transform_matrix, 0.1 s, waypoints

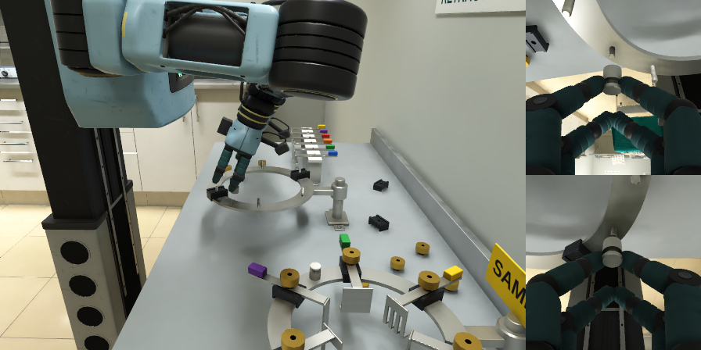R 193 -24 145, -40 0 -91, -1 -100 0, 8, tips 19 -13 130, 19 12 130, -19 6 129, -19 -6 129. L 196 167 148, -54 14 -83, -26 -97 0, 9, tips 18 11 131, 19 -14 131, -19 -5 128, -19 5 128. Base. Camera 289 -721 452, -2 92 -39, 100 2 0
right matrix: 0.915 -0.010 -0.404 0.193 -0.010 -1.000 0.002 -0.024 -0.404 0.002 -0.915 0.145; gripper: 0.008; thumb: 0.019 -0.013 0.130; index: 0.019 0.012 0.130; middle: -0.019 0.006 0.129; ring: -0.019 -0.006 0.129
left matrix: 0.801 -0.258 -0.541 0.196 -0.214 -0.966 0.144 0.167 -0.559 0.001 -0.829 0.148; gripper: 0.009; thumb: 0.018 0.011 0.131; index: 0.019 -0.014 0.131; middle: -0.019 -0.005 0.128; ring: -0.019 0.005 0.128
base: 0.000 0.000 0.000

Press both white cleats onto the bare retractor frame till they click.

right matrix: 0.913 -0.013 -0.408 0.191 -0.012 -1.000 0.004 -0.025 -0.408 0.001 -0.913 0.143; gripper: 0.000; thumb: 0.019 -0.004 0.127; index: 0.019 -0.003 0.123; middle: -0.019 -0.004 0.124; ring: -0.019 0.004 0.124
left matrix: 0.803 -0.257 -0.538 0.196 -0.212 -0.967 0.145 0.167 -0.557 -0.002 -0.830 0.145; gripper: 0.000; thumb: 0.018 -0.009 0.119; index: 0.019 0.020 0.109; middle: -0.019 0.018 0.112; ring: -0.019 -0.019 0.111
